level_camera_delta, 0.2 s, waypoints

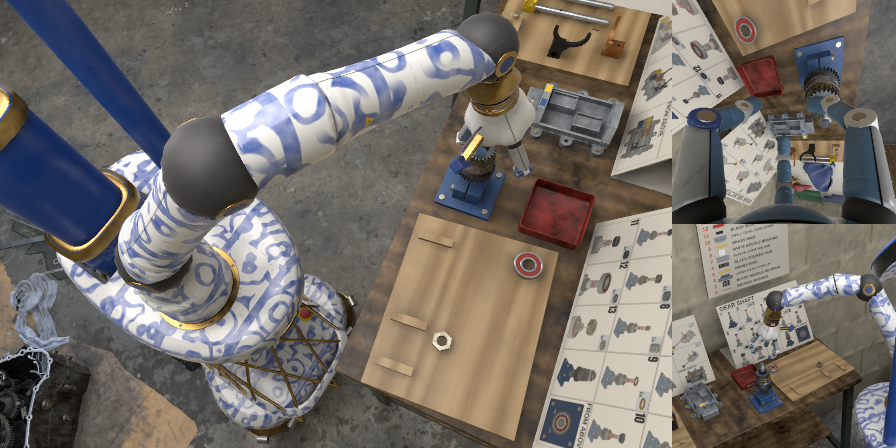R 174 693 413, 27 96 4, -33 5 94, 59, tips 0 -37 147, 33 19 147, -32 19 147. Base. Camera 919, -12 91 40, 99 13 0

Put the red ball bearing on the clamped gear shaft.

R517532463502499490499t500500500i500500501m500500500 B500500500
